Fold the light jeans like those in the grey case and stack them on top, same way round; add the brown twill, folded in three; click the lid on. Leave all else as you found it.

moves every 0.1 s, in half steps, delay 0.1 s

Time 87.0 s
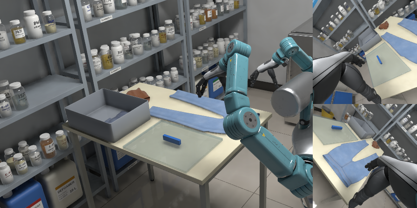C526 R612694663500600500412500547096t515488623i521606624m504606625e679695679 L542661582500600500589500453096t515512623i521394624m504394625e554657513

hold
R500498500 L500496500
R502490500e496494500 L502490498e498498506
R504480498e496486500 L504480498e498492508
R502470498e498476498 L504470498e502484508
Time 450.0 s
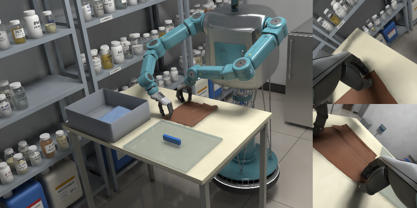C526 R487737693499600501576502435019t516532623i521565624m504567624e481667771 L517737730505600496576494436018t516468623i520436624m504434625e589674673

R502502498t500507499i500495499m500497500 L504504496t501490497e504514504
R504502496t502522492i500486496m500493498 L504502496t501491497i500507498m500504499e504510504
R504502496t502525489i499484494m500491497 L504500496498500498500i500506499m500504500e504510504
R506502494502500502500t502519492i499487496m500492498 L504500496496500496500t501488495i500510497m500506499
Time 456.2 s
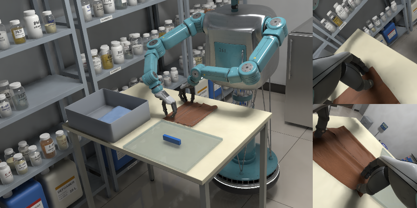C526 R492734690496600504576505435027t515526625i521568626m504568626e482666769 L521734726503600497576496436027t515474624i521432626m504432625e595679670

hold
R500504500e500496498 L500504500
R500510500e500498496 L500510500
R500512498 L500512500
R500512500 L500512500
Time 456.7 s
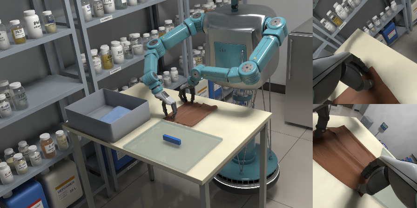C526 R492735690496600504576505435027t515526625i521568626m504568626e482666768 L521735726503600497576496436027t515474624i521432626m504432625e596679670

R500508500 L500510500
R500506500 L500508500
R500506500
hold
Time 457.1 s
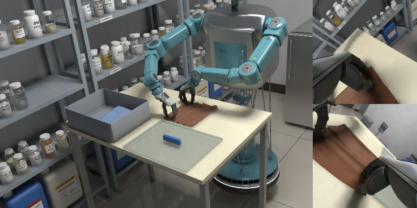C526 R492736689496600503576505435027t515526625i521568625m504568625e482666768 L521736726503600498576496436027t515474624i521433625m504432625e596680670

hold
R498506502498500498500 L502506498500500500500
R498508502 L502508498502500502500i500498500
R498508502498500496500 L502508498502500502500m500500501
R498506502498500496500 L502506498502500502500
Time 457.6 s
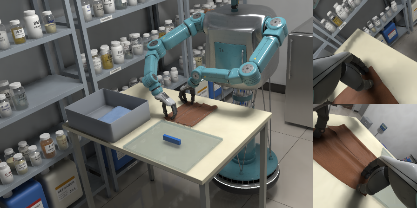C526 R492737689498600502576503435026t515526625i521567625m504567625e482667768 L521737726501600499576498436027t515474624i521433625m504432625e597681670

R498506502i499502500 L502506498
R500506502500500500500 Li500498501
Rm500501500
Rt501503499i500499500m500499500 Lt500499500
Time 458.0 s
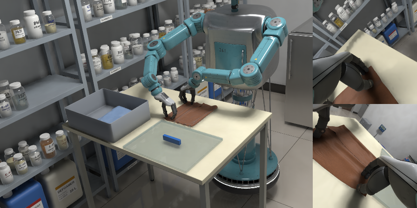C526 R492737689499600501576501435027t515526625i521568625m504567625e482667769 L521737726500600500576500435027t515474624i521432625m504432625e597681670

Rt501508498i500496499m500498499 Lt500493498i500503499m500502499
Rt501513497i500493499m500496499 Lt501487497i500507498m500505499
Rt501514497i500492498m500496499 Lt501486497i500508498
Rt502517495i500489497m500495499 Lt502484495i499510497m500506498
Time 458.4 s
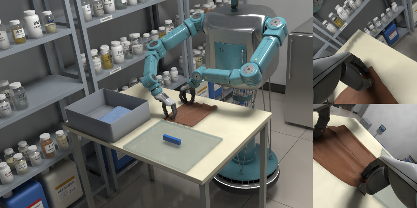C526 R492737689499600501576501435015t516535622i520563624m504565624e482668769 L521737726500600500576500436015t516466623i521436624m504436624e597681670

Rm500495499 Lt501487496i499508498m500505499
Rt501510496i500493498m500495499 Lt501489496i500508498m500505499
Rt500506498 Lt498513505i501493503m500498502
Rt500504499i500496499 Lt499510504i501494502
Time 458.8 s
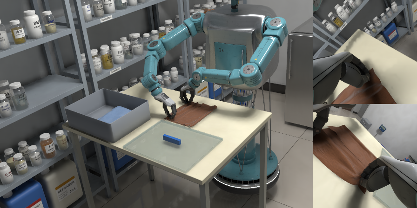C526 R492737690499600501576501435000t517544620i521558623m504560623e482668769 L521737726501600500576499436000t517454619i520443622m504441623e597681670

Rt500502500i500497500m500499501 Lt499513504i500493503m500495503
Rt499499501i500498500m500500501 Li500494502m500496502
Rt499497502i500500501 Li500495502m500496502
Rt499496502i500501501m500501501 Lt500503501i500495502
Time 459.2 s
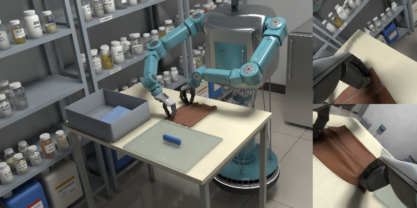C526 R492737690499600501576501435000t516543621i521558623m504559624e482668769 L521737726500600500576499436012t515466624i521439625m504439625e597681670

Rt499496502 Lm500496502
Ri500502501
R498504500t500497501
Rt500499500i500500501m500500501 Lt500502500i501494501m500495501
Rt501508497i500494498m500497499 Li501493501
Rt502519492i500488495m500493497 Lm500495501
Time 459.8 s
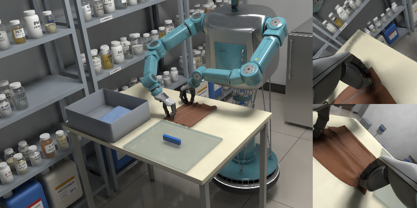C526 R492737689499600501576501435004t516539623i521557625m504559625e482668769 L521736726500600500576500436019t515470625i521437626m504436626e597681670

Rt503524489i499485493m500491496
Lt500502500i500494501m500495501
Lt500503500i500493500m500494500
Ri500485494 Li500493500
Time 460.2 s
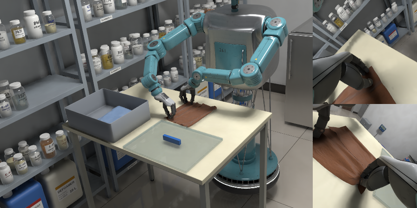C526 R492737690499600501576501435000t516543622i520556624m504554622e482668769 L521736726500600500576500436023t515472625i521433626m504433626e597681670

hold
Rt503522489i500484493 Lt500503500i500494500m500496500
Lt500502500
hold
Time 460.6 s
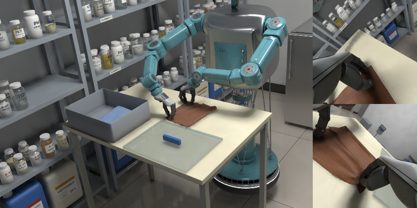C526 R492737689499600501576501435000t516543622i520556624m504553622e482668769 L521737726500600500576500436030t515474625i521429625m504429625e597681670

R500504500 L500506500500500500500m500499501
L500506500502500502500i500498501
L500506498502500502500t501496499i500499500m500499500
L500506498502500502500t501492498i500504499m500501499
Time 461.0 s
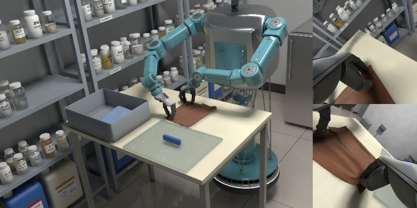C526 R492737690499600501576501435000t516543622i520556624m504553622e482668769 L521737726499600501576501436032t515475624i521428625m504428625e598681669

Lt501492498i500505499m500502499
Lt501492498i500505499
Li500504500m500502500
Lt500497500i500502500
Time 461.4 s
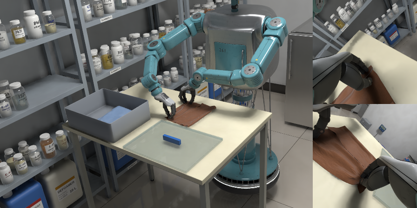C526 R492737690499600501576501435000t516543622i520556624m504553622e482668769 L521737726498600502576502436019t516466622i521432624m504430624e599682669

Lt500500501
Lt499502501i500499500
Lt499503501
Lt499502501
L500504500
L498506502t500498500i500503500m500502500
Lt501491498i500507499m500504500
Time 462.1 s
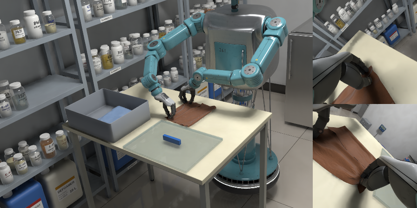C526 R492737690499600501576501435000t516543622i520556624m504553622e482668769 L521737726498600502576502436019t515466623i521433624m504431624e599682669

Lt501489496i499508498m500505499
Lt501492498
Lt500499500i500501500m500502500
hold
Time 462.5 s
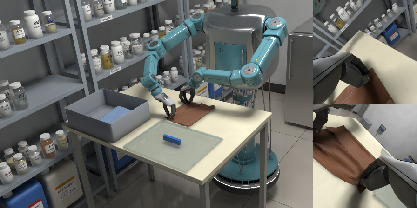C526 R492737690499600501576501435000t516543622i520556624m504553622e482668769 L520737726498600502576502436004t516457621i521440623m504436623e598682670

Lt499500500i500501501m500501501
Lt500496499i500503500m500502500
Lt501493498i500505499m500503500
Lt501491497i500506498m500504499
Lt502484493i499511496m500506498
Lt502483492i499513495m500506498
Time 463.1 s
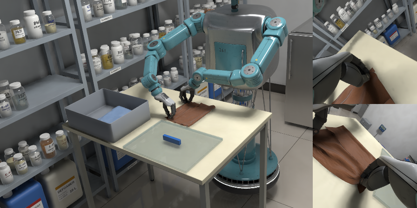C526 R492737690499600501576501435000t516543622i520556624m504553622e482668769 L520737726498600502576503436000t516454621i521442623m504440623e598682670

hold
Lt503485492i500514495m500504499
hold
Lt503489494i500513495m500504499
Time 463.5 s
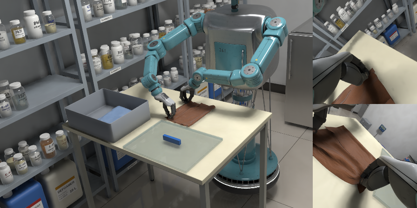C526 R492737690499600501576501435000t516543622i520556624m504553622e482668769 L520737726498600502576502436000t515448618i520443623m504444622e598682670

Lt503488494i499514494
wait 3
R500502500 L500500498
R500498500 L500498500
R500496500 L498496500
R500492500 L498492500
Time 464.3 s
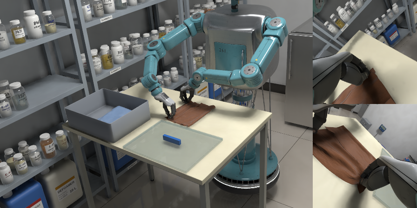C526 R492737690499600501576501435000t516543622i520556624m504553622e482667769 L520737726498600502576502436000t515448618i521443624m504445622e598682670

R500490500 L500490500
R500488498 L502488500
R502486498 L502486498m501504499
R502484498 L502486498t500513506i500497502m500497503
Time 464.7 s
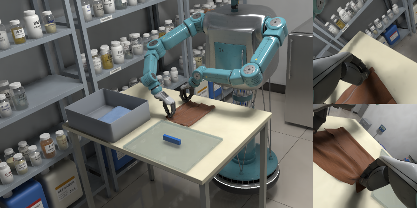C526 R492735689499600501576501435000t516543622i520556624m504553622e482667769 L520735726498600501576502435000t515448618i521443624m504445622e598681669

R502484498 L504484498t500510506i500499502m500500503
R502484498 L504484496i500501501m500501502
R502486498 L502486496t500502502i500504500m500504500
R502490498 L502490498i500505500m500505500
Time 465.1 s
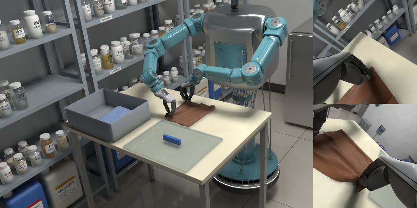C526 R493731689499600501576501435000t516543622i520556624m504553622e481665769 L521731726498600501576502436000t515458624i522443625m504445625e598680668

Li500505500m500504500
Li500505500
Lt502489496i499507497m500503498
R500500500 Lt502487495i499507496
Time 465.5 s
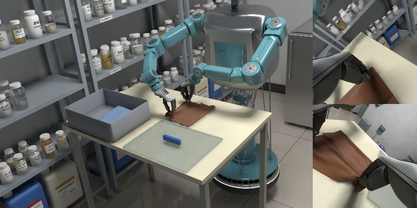C526 R493730689499600501576501435000t516543622i520556624m504553622e481665769 L521730725498600501576502436000t515458625i522447626m504449626e598679667

L498500502t501495498i499499499m500498499
L496500502498500498500t501503500i500499500m500496500
L494500502t501513501i500492500m500492500
L492502502t501508501i500497500m500496501
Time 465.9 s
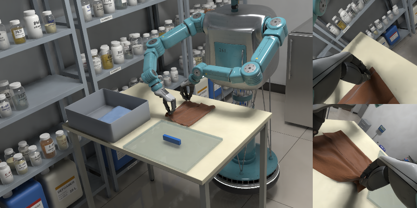C526 R493730689499600501576501435000t516543622i520556624m504553622e481664769 L521730726499600501576501436000t515459624i521445625m504445625e597679668

L490506502t500511501i500492501m500492501
L490508502t500504500i500497500m500497500
L494510502t500508500i500493500m500492500
L496512502t500502500i500498500m500498500
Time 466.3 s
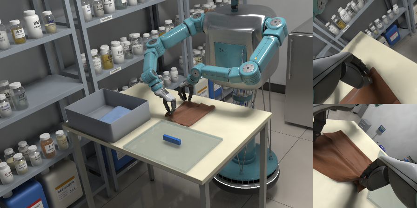C526 R493730689499600501576501435000t516543622i520556624m504553622e481665769 L519731726499600501576501436014t515468625i521439625m504439625e596679669

L496512502t500507500i500493500m500493500
L498514502t500507500i500493500m500493500
L500514500
L500514500
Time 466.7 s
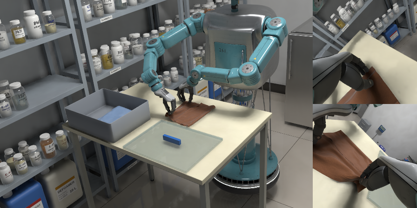C526 R493730689499600501576501435000t516543622i520556624m504553622e481665769 L518734727499600501576501436029t515475625i521431625m504431625e596680670

L500512500
L500510500
L500508500
L500506500
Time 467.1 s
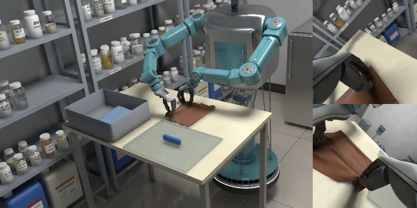C526 R493730689499600501576501435000t516543622i520556624m504553622e481665769 L518737726499600501576501436033t515477624i521429625m504429625e596681671

hold
Lt500497500i500501500
Lt500493499i500503500m500502500
Lt501489498i500505499m500503499
Lt501490498i499506499m500503499
Lt501489497i499507498m500504499
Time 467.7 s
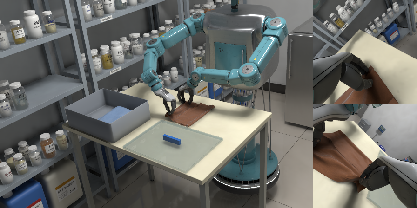C526 R493730689499600501576501435000t516543622i520556624m504553622e481665769 L518737727499600501576501436023t515470623i521433625m504431625e596681671

Lt500492498i500506499m500504500
Lt501489497i500508498m500505499
Lt501491497i500507498m500505499
Lt500494499i500505499
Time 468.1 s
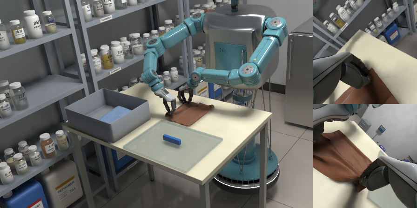C526 R493730689499600501576501435000t516543622i520556624m504553622e481665769 L518737726499600501576501436005t516459621i521441623m504437624e596681671

Lt500500501i500501501
Lt499503502i500499501m500500501
Lt499505502i500498501
L500502500t499505502
Lt499504501i500497501m500500501
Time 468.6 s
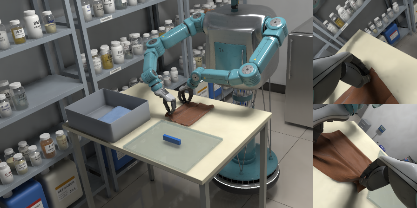C526 R493730689499600501576501435000t516543622i520556624m504553622e481665769 L518737726499600501576501436005t516460622i521442623m504439624e596681671

Lt500504501m500499501
hold
Lt500503501i500497501
hold
L500502500t500502501
L500498500t500504501i500497501m500498501
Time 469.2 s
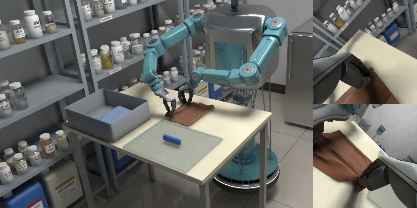C526 R493730689499600501576501435000t516543622i520556624m504553622e481665769 L518737726499600501576501436010t515465623i521440624m504439624e596681671

L500494500t500506501i500495501m500496501
L500490500t500509501i500493501m500494501
L500486500502500502500t500505500i500496500m500497500
L500486498t500508500i500493500m500494500
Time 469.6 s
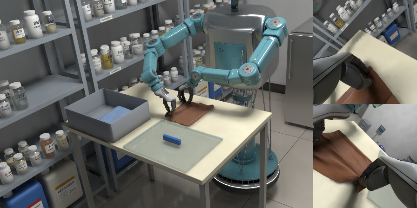C526 R493730689499600501576501435000t516543622i520556624m504553622e481665769 L518735726499600501576501436022t515471625i521434625m504434625e596681671

L500488498500500500500t500502500i500498500m500498500
L500492500t500507500i500493500m500493500
L500494500t500503500i500498500m500497500
Lt500507500i500493500m500493500
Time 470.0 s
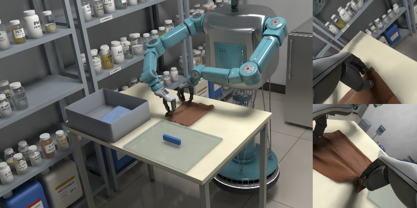C526 R493730689499600501576501435000t516543622i520556624m504553622e481665769 L519733726499600501576501436033t515477624i521429625m504429625e596680670

L502500498t500502500i500498500m500498500
Lt500505500i500495500m500496500
hold
L500502500i500498500
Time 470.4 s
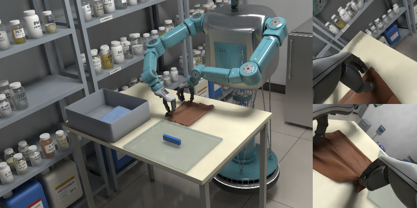C526 R493730689499600501576501435000t516543622i520556624m504553622e481665769 L519733726499600501576501436044t515482624i521423625m504424625e597680670

Lm500499500
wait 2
L500502496
L500506492
L500510490
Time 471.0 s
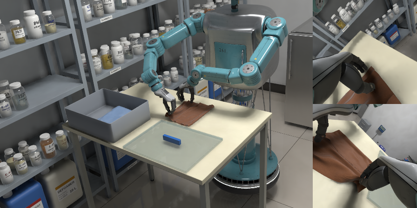C526 R493730689499600501576501435000t516543622i520556624m504553622e481665769 L519733726499600501576501435046t515484624i521423625m504423625e597680670

L500512490
L500512492
L500510496
L502510498
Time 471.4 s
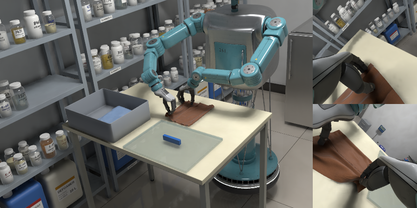C526 R493730689499600501576501435000t516543622i520556624m504553622e481665769 L519736724499600501576501436046t515484624i521423625m504423625e598681669

L502508500
L500506500
L500506500t500499500i500502500m500501500
Lt501495500m500502500
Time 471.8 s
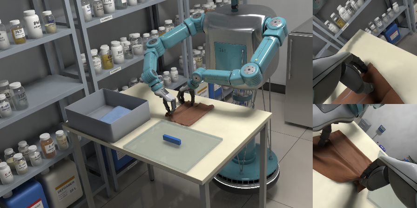C526 R493730689499600501576501435000t516543622i520556624m504553622e481664769 L519737724499600501576502436046t515484624i521423625m504423625e598681670

Lt501490499i500505499m500503499
Lt501483497i500509498m500505498
L502508500t502477494i500514497m500508498
Lt502481495i500512498m500508499
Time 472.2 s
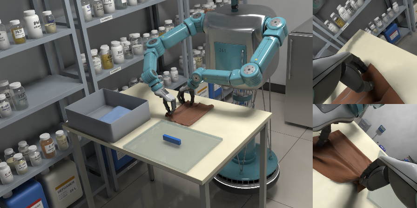C526 R493730689499600501576501435000t516543622i520556624m504553622e481665769 L519737724499600501576501436034t515476623i521428624m504426624e598681670

L500506500502500502500i500508499m500506500
Lt500498500m500504500
Lt498516505i500492503m500498502
L502504498500500500500i500489504m500496503
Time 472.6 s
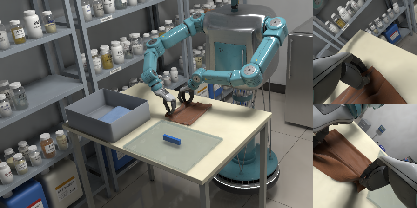C526 R493730689499600501576501435000t516543622i520556624m504553622e481665769 L519737724498600502576503436006t517458619i521440622m504435623e598682670

Lt498512504i500492503m500498503
L502508498500500500500t499506502
Lt500504502
L502510496500500500500
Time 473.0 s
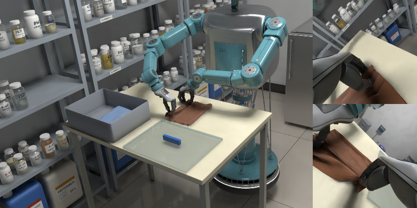C526 R493730689499600501576501435000t516543622i520556624m504553622e481665769 L519737724497600502576504435023t515471624i521433626m504433626e599682669

Lt500504501i501499500
Lt500505501i500501500
hold
Lt499506501
Lt500501500i500502499m500502499
L502510498t500496499i500505499m500504499
Lt500493499i500505499
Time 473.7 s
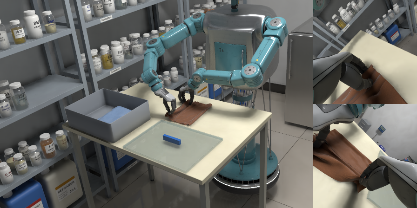C526 R493730689499600501576501435000t516543622i520556624m504553622e481665769 L519737724497600503576504435022t515471624i521434625m504434626e599682669

Lt500492498i500505499m500503499
L500508498t501488497i500507498m500504499
Lt501489497i500507498m500504499
Lt501493498
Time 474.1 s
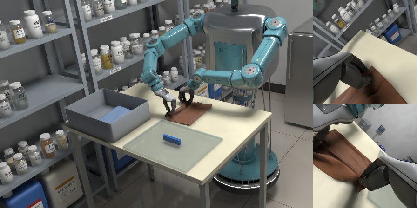C526 R493730689499600501576501435000t516543622i520556624m504553622e481665769 L519737724497600503576504435006t516461622i521441623m504439624e599682669

Lt499510503i500494502m500497501
Lt499510504i500495503m500498502
Lt499506502i500496501m500498501
Lt500498500i500501500m500501500
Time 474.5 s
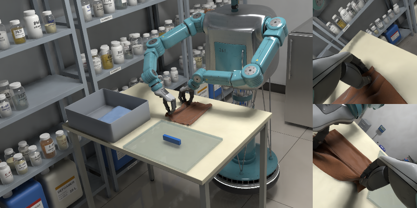C526 R493730689499600501576501435000t516543622i520556624m504553622e481664769 L519737724497600503576504435009t516464623i521440625m504439625e599682669

L502506498t500494499i500504499m500503500
Lt500493498i500505499m500504499
Lt501486495i500509497m500506498
Lt503479490i499514494m501508497
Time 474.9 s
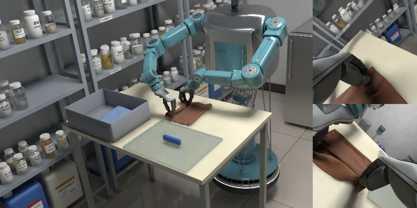C526 R493730689499600501576501435000t516543622i520556624m504553622e481665769 L519737724497600503576504435001t516459622i521443624m504442624e599682669

Li499514494
Lt503480491
Lm500505498
Li499515494
Lt503480490m500506497
Lt503479490i500516494m500507497
L500500498
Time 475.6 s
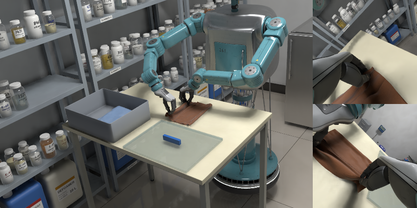C526 R493730689499600501576501435000t516543622i520556624m504553622e481665769 L519737724497600503576504435000t515457622i520443624m504445623e599682669

L500498498
L500494500i498516493
L500492500t502478490m500505498
L500488500
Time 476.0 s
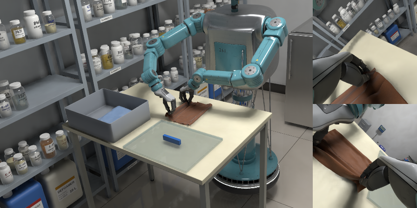C526 R493730689499600501576501435000t516543622i520556624m504553622e481665769 L519736724497600503576504436000t517456622i523444624m504448623e599682669

L500486500i497517493
L500484500t502478489m501505498
L500486500m501506498
L500486500i500519492
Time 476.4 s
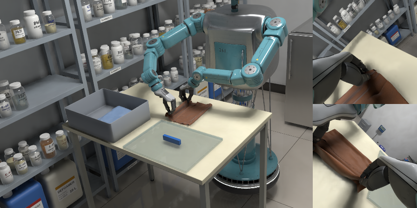C526 R493730689499600501576501435000t516543622i520556624m504553622e481665769 L519734724497600502576504435000t515456622i520443625m504448623e599681668

L500486500
L500488500
L500492500t502477489
L500496500
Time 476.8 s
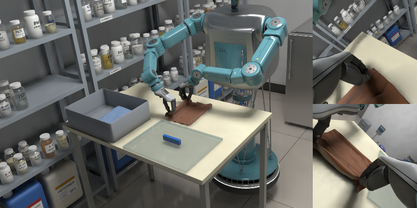C526 R493730689499600501576501435000t516543622i520556624m504553622e481665769 L519731724497600502576504436000t516456622i521443625m504448623e598680668

hold
Lm500506497
Lt502477488
Li499520492
hold
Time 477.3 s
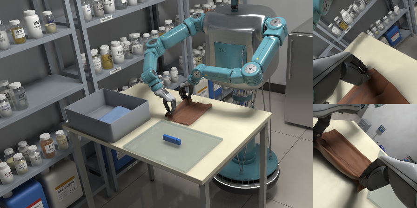C526 R493730689499600501576501435000t516543622i520556624m504553622e481665769 L519730724497600502576504436000t516456623i521443625m504448623e598679668

L500498500t502477488m501506497
R500498500 Lt501476488i492514493
R502494498500500502500 L502496500502500502500
R502490498502500502500 L504492498i492514493
